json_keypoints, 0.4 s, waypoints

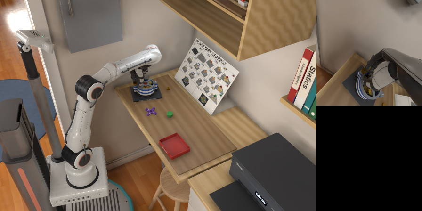R 450 439 112, 0 1 -100, -30 95 1, 32, tips 22 41 176, 34 96 178, 9 92 178, -14 57 94, -30 55 84. Base. Camera 214 -1037 1245, 18 73 -67, 97 -23 1
{"arm": {"points": [449.4, 438.1, 231.8, 457.7, 414.6, 111.6, 442.3, 463.9, 112.0], "thumb": [21.5, 41.2, 176.5], "index": [34.1, 95.8, 178.5], "middle": [9.1, 92.4, 178.0], "ring": [-14.0, 57.0, 93.7], "little": [-30.0, 55.5, 84.2]}, "base": [0.0, 0.0, 0.000]}

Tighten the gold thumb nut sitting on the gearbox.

{"arm": {"points": [412.8, 446.0, 229.4, 422.3, 423.3, 109.4, 404.1, 468.4, 109.3], "thumb": [21.7, 41.1, 176.7], "index": [33.5, 91.2, 178.0], "middle": [9.0, 91.7, 177.7], "ring": [-14.0, 57.6, 93.5], "little": [-30.5, 56.2, 83.6]}, "base": [0.2, 0.0, -0.001]}
